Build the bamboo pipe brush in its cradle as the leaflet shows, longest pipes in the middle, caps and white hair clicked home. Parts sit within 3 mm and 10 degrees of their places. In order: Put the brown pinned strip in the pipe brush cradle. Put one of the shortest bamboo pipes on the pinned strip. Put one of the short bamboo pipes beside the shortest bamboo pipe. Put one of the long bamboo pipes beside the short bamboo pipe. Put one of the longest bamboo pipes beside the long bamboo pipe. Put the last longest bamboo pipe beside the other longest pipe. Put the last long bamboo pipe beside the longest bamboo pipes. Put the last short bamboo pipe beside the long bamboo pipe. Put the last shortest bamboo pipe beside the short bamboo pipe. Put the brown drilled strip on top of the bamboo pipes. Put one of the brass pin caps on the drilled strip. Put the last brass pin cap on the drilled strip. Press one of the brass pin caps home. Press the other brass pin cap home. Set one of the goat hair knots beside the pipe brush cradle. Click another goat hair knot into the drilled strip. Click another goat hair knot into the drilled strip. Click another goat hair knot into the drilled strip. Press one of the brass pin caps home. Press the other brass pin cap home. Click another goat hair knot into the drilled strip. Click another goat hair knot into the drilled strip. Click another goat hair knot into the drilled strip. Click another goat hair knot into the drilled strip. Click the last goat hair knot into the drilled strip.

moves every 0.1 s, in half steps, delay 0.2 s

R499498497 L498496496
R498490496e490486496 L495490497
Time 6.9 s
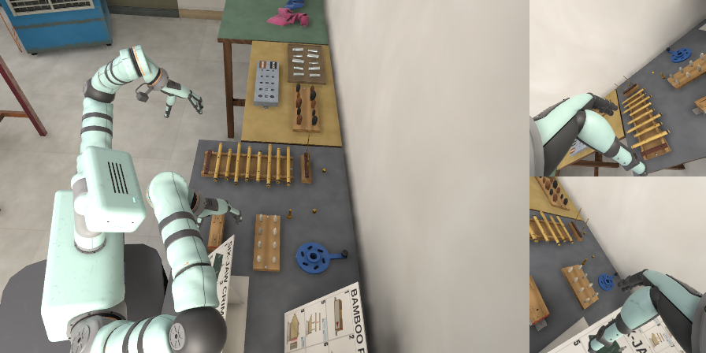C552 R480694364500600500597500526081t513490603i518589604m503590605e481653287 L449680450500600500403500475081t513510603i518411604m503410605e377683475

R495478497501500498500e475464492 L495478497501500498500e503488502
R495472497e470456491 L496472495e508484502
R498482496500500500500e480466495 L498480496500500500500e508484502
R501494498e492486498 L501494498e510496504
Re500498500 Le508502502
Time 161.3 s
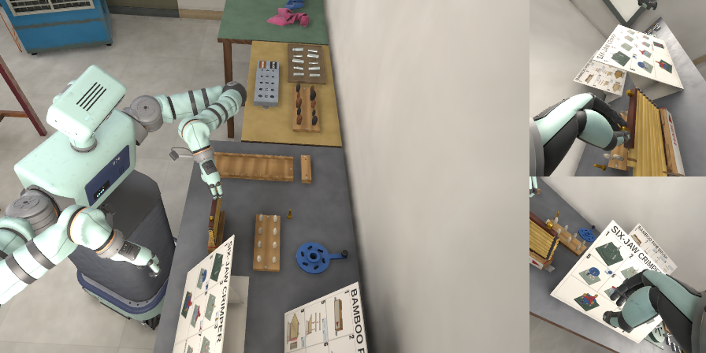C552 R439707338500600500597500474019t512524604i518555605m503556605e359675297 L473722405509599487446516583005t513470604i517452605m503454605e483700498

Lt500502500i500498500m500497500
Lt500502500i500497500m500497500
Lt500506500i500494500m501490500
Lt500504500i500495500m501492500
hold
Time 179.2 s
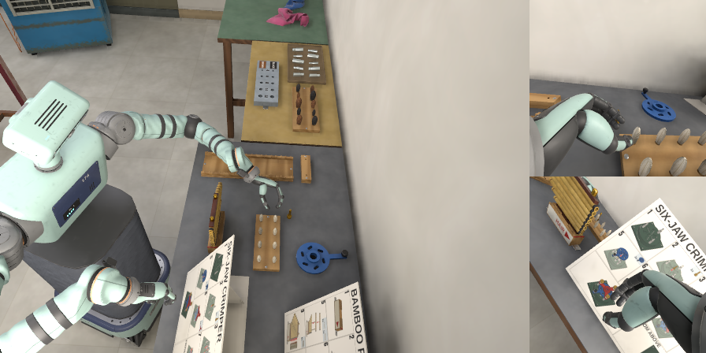C552 R443735328500600500598500517020t512523604i518556605m503556605e364690275 L520750415519559421403500477021t512478605i518444605m503444605e441741499

L507518469
L502510482
L498500496501502498500
hold
L497496501500500500500
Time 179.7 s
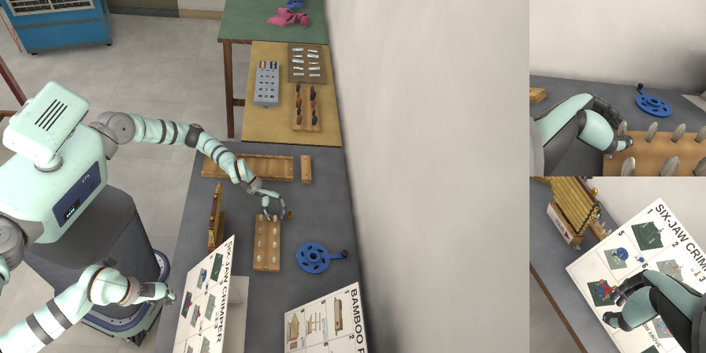C552 R443735328500600500598500517020t512523604i518556605m503556605e364690275 L522756407518559421403500477021t512478605i518444605m503444605e443746492

hold
Lt500496500i500502500m500503500
Lt500494500i500504500m500505500
Lt500494500m500505500
Lt500495500i500504500m500505500
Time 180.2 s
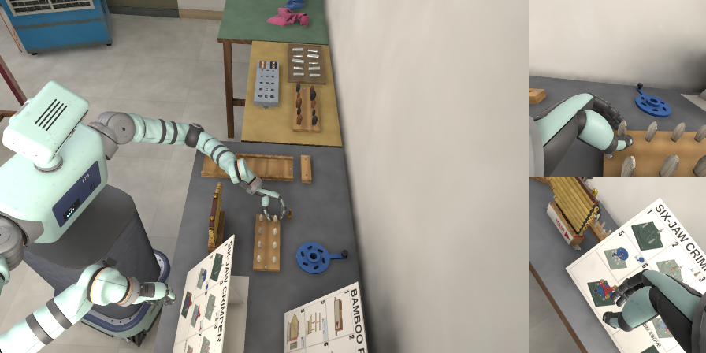C552 R443735328500600500598500517020t512523604i518556605m503556605e364690275 L522756407518559421402500478018t513476605i518445605m503445605e443746492

Lt500495500i500504500m500505500
Lt500495500i500504500m500505500
Lt500500499i500504500m500500499
Lt500497499i500501500m500502499
Lt501492497i500503499m500504498
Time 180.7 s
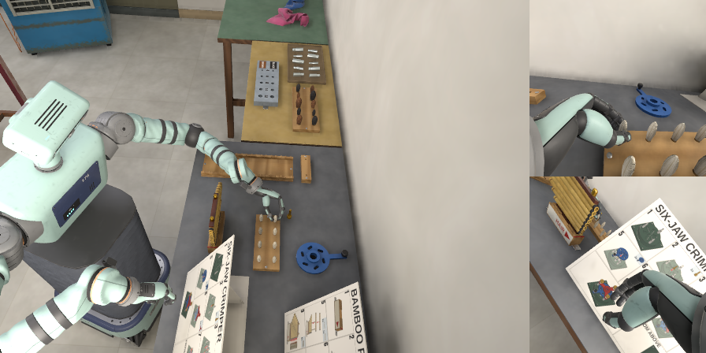C552 R443735328500600500598500517020t512523604i518556605m503556605e364690275 L522756407518559421402500478008t513471605i518450605m503451606e443746492

Lt501487496i500505498m500505498
L497494501t501485495i499507497m500506498
L497474501
L497450501502500501500t501487496
L491430495509502501500
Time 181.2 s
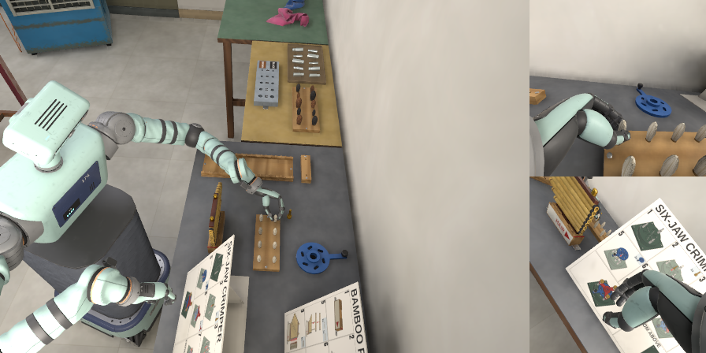C552 R443735328500600500598500517020t512523604i518556605m503556605e364690275 L522755407518559421402500478006t513469604i518452605m503451606e443745492

L485416491519506500500
L478414486526510500500
L474416484532512501500
L473418483535510500500
L471420482535510500500
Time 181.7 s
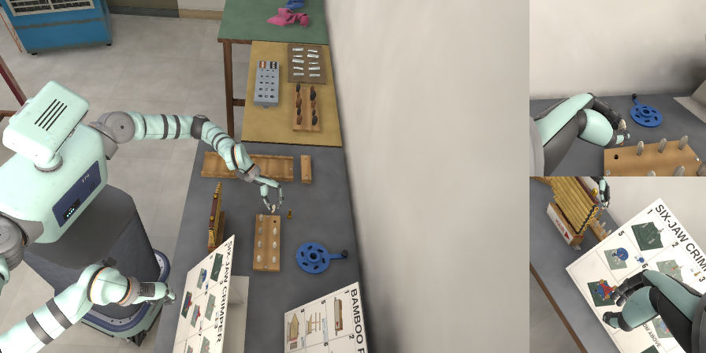C552 R443735328500600500598500517020t512523604i518556605m503556605e364690275 L519736405515571431402504483005t513469605i517451605m503451606e450734491

L469424481533512499500
L463430480533512499500
L453440478534512502500
L440448475534512502500
L428460472535510500500t499488495m501506497
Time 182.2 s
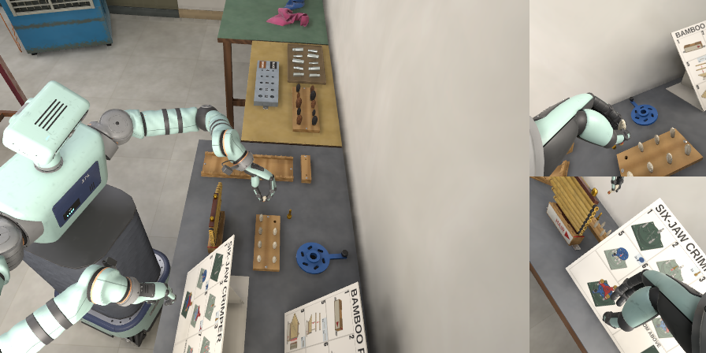C552 R443735328500600500598500517020t512523604i518556605m503556605e364690275 L511719401510588453401508494005t513469605i517451605m503451606e459715484

L417472470533510499500
L408482470532512501500
L402490468531512503500
L399494466531510503500
L399498466531510503500
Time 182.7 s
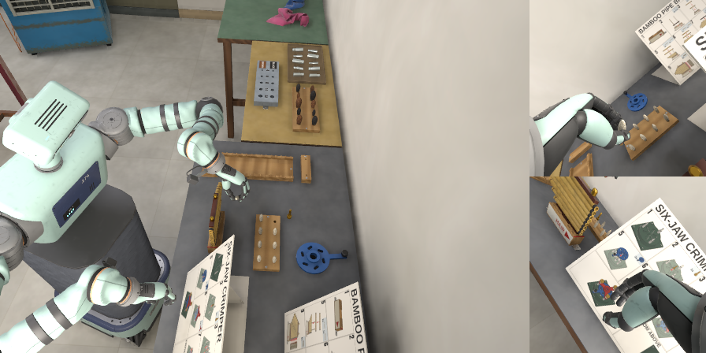C552 R443735328500600500598500517020t512523604i518556605m503556605e364690275 L488710394507599485401508508005t513469604i517451605m503451606e463698473

L400508467529510502500
L406522470529510502500e483424431
L422548478527508502500e484446434
L441572485522506502500e495482443
L464586494515506502500e507526455
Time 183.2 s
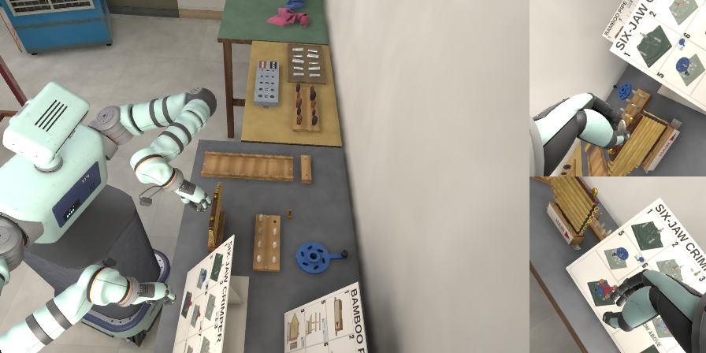C552 R443735328500600500598500517020t512523604i518556605m503556605e364690275 L464713387507599511402505518005t513469604i517452605m503451606e461676457

L483596501511504502500e517556468
L492598502508502502500e518570474
L492600505506502501500
L492594505504504500500
L492588505504504500500
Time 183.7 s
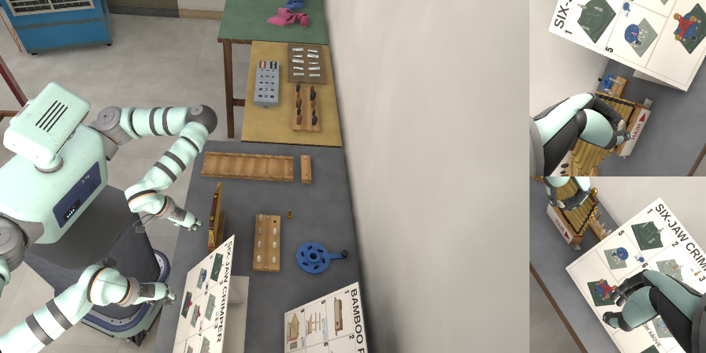C552 R443735328500600500598500517020t512523604i518556605m503556605e364691275 L455737385507596526402501522005t513469604i517451605m503451606e462682445

L495570501504502500500e505562484
L495548497e503550488
L498532496e501538494
L497522498e499528495
L497510501e498518496
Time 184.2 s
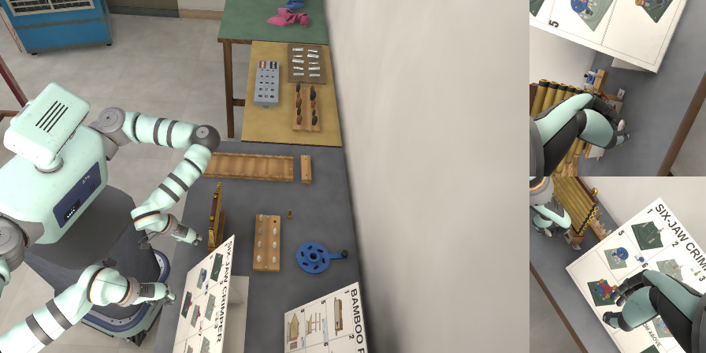C552 R443735328500600500598500517020t512523604i518556605m503556605e364691275 L454760385507595530403499524005t513469604i517451605m503451606e464697440

hold
hold
Lt499488497
hold
hold
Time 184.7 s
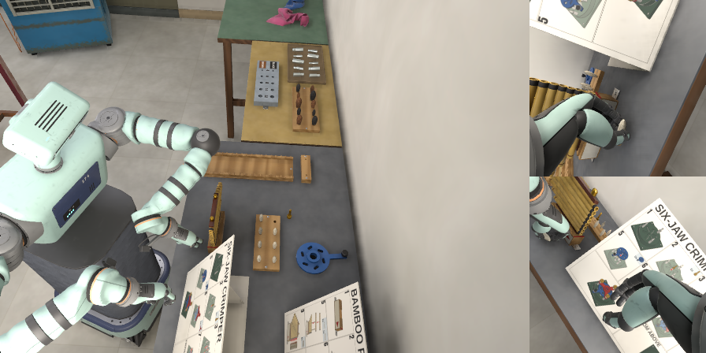C552 R443735328500600500598500517020t512523604i518556605m503556605e364690275 L454762384507595530403500524005t513469604i517451605m503451605e464700439

hold
L500498504
hold
L500498504
hold
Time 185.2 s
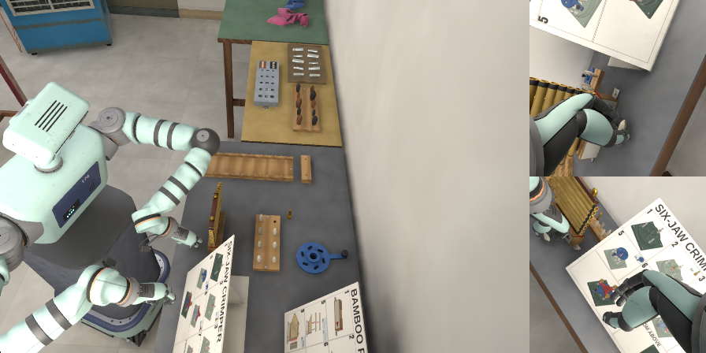C552 R443735328500600500598500517020t512523604i518556605m503556605e364690275 L454762385507595530403500524006t513470605i517452605m503451605e464700440

hold
Rt501498500i500502500m501502500 Lt499493498i500504499m500503499
Lt500501500i500501500m500501500
Li500499500m500499500
Lt500501500i500498500m500498500
Lt500501500i500497500m500497500
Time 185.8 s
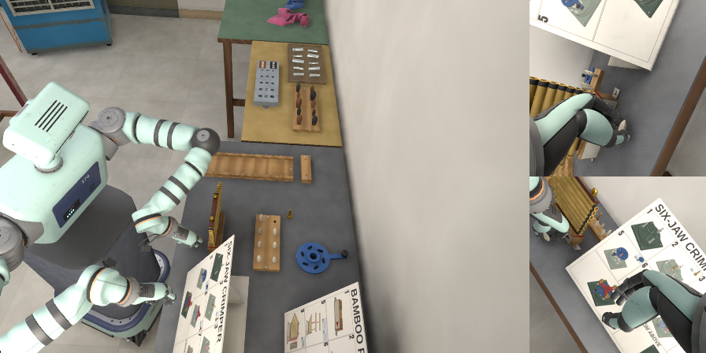C552 R443735328500600500598500517023t513521604i518557605m504557605e364691275 L454762385507595530403500524008t513471605i517451605m503451606e464700440

Lt500502500i500497500m500497500
Lt500507499i500492500m500494500
Lt500506499
Lt500504499
hold
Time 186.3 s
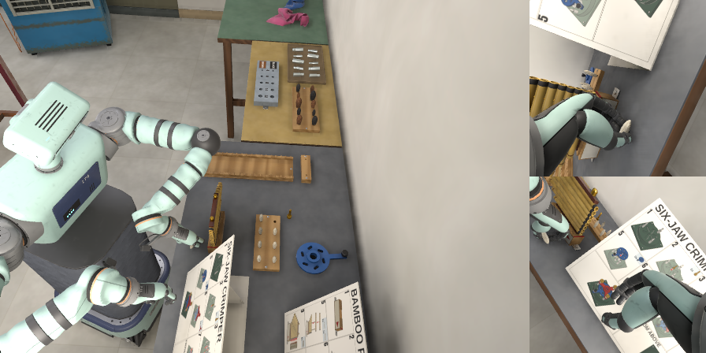C552 R443735328500600500598500517024t513521604i518558605m504558605e364690275 L454763385507595530403500524014t513474605i517447605m503447605e464700440

L499486502
L499464502
L500438504500506500500i501501500
L499418509498514503500i501502500e503464537
R501498514501502498500 L502408515496522507500e505476557
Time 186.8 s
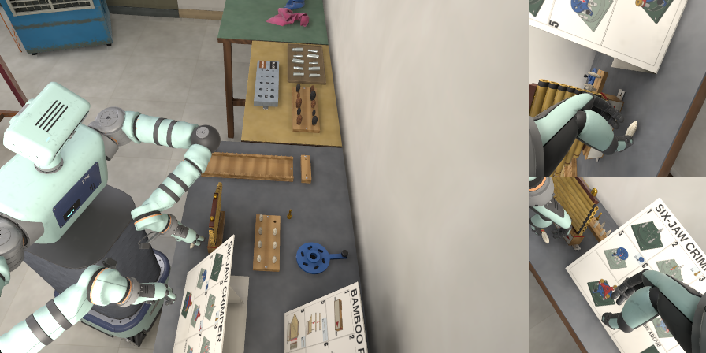C552 R443735328500600500598500517024t513521604i518558605m504558605e364690275 L454759385507595530403500524023t513478604i517442605m503443606e464697440

R505504534501506498500 L505410519495530509500e505488569
R510510556500512500500 L506412520494534510500e503496572
R512514576502518501500 L508412521494534510500e499500570
R514518588502520501500 L508416521495534509500e497504562
R513518594500520500500 L509420520495534509500e497512555
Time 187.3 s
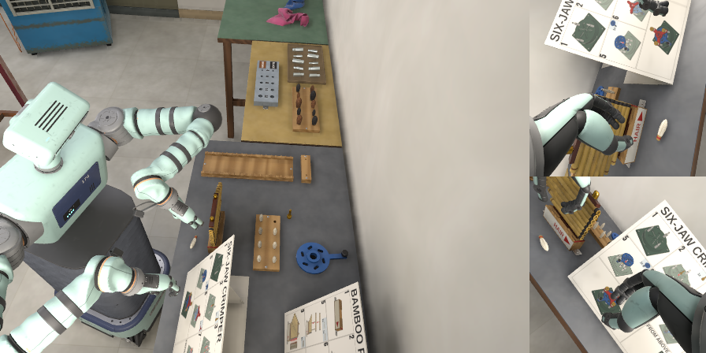C552 R445737337500600501599500511024t513521604i518558605m504558605e370692277 L455734388507597523413495549022t513478604i518444605m503443606e465690455

R514518595501522498500 L513436517494534510500e497524550
R514518595503522499500 L520454517494534510500e497534543
R514518595503522499500 L528470515494534510500e499548537
R514518595503522499500 L535482512494532510500
R513518590503520499500 L538490511492532509500
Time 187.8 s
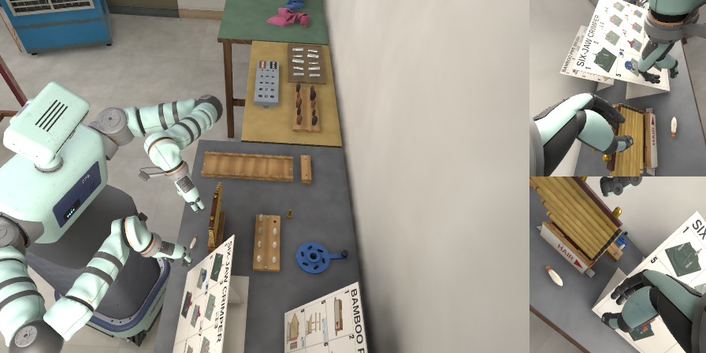C552 R450743362500600502600500490024t513521604i518558605m504558605e397693292 L460717393505599515434492575022t513478604i518444605m503443606e464693470

R510520583501520498500 L538492511492534509500
R507522565501516498500 L535496512493534507500
R504524535 L533500511493532507500
R500520512501502498500 L525510506497522505500
R497508501 L512524500499512502500e498540496
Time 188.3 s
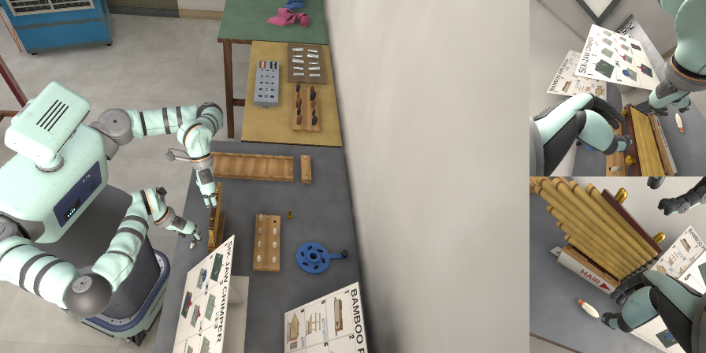C552 R454750384501600503596500473024t513521604i518558605m504558605e414692316 L470715396499600508461493592022t513478604i518444605m503443606e463706477

L501528498e497538498
L496524500e497528498
L497518501
L496514500
R498498499 L497512498
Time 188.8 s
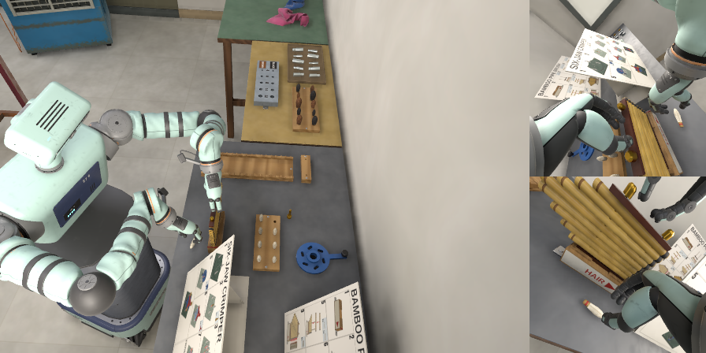C552 R454752385501600503596500473024t513521604i518558605m504558605e416693318 L473722396498600506469493595022t513478604i518444605m503443606e462715477

L498510499
L497512501
Li499498501
Li499497502
hold
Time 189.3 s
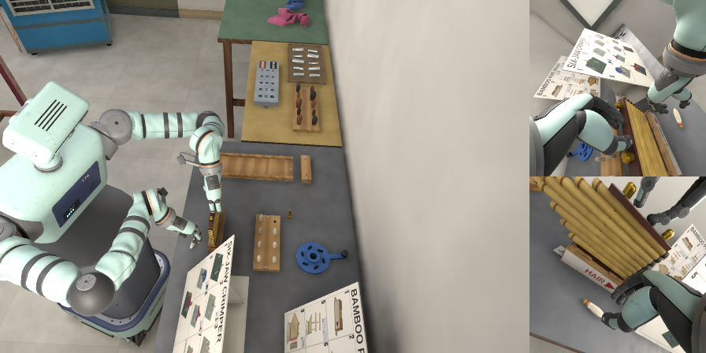C552 R453752384501600503596500473024t513521604i518558605m504558605e416694318 L473723396498600505469494595021t513478604i518446604m503443606e461717478

hold
Li500496502
Li501495502
R500496500
Li501494502
hold
R501498498 Li501493502
hold
R500500500
